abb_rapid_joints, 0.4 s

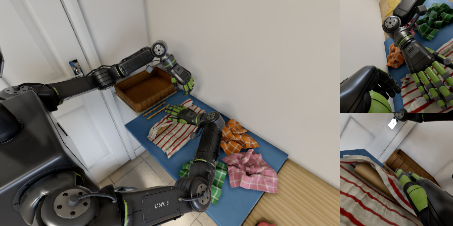R joints 53 18 -48 61 103 -73 -75, 527 -11 14, -4 38 -92, -10 92 38, 29, tips 56 104 74, 27 143 97, 4 153 102, -18 145 98, -40 123 85. L joints 71 17 -46 68 74 -82 -45, 604 53 152, 17 4 -98, -17 98 1, 30, tips 15 -25 124, 21 -69 125, 4 -70 125, -12 -70 122, -28 -71 109. Torso joints 366. Base. Camera 150 -405 669, 44 54 -72, 75 -66 -4
T_ROB_R: MoveAbsJ [52.9,18.3,-48.2,61.4,102.7,-73.4,-75.2], vmax, fine, tool0;
T_ROB_R: g_MoveTo 29.3;
T_ROB_R: Set_thumb [55.6,103.9,74.5];
T_ROB_R: Set_index [26.8,143.4,97.1];
T_ROB_R: Set_middle [4.1,152.9,102.3];
T_ROB_R: Set_ring [-18.0,144.8,97.8];
T_ROB_R: Set_little [-40.0,122.8,85.0];
T_ROB_L: MoveAbsJ [70.9,16.8,-46.4,67.8,74.2,-81.8,-44.6], vmax, fine, tool0;
T_ROB_L: g_MoveTo 29.8;
T_ROB_L: Set_thumb [15.2,-24.5,124.1];
T_ROB_L: Set_index [20.8,-69.2,125.1];
T_ROB_L: Set_middle [3.7,-69.5,125.5];
T_ROB_L: Set_ring [-12.3,-70.0,122.0];
T_ROB_L: Set_little [-28.0,-71.5,109.3];
Set_torso [365.8];
Set_base [0.0,0.0,0.0];

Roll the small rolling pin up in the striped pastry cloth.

T_ROB_R: MoveAbsJ [53.1,13.4,-50.0,61.8,99.1,-69.6,-71.4], vmax, fine, tool0;
T_ROB_R: g_MoveTo 28.5;
T_ROB_R: Set_thumb [55.6,104.3,74.6];
T_ROB_R: Set_index [26.8,143.3,97.3];
T_ROB_R: Set_middle [4.1,153.5,101.5];
T_ROB_R: Set_ring [-18.1,144.9,97.6];
T_ROB_R: Set_little [-40.0,122.0,85.5];
T_ROB_L: Set_thumb [15.1,-24.7,124.1];
T_ROB_L: Set_index [20.5,-69.7,124.9];
T_ROB_L: Set_middle [3.7,-69.7,125.1];
T_ROB_L: Set_little [-27.9,-71.5,109.3];
Set_base [0.0,0.2,0.0];
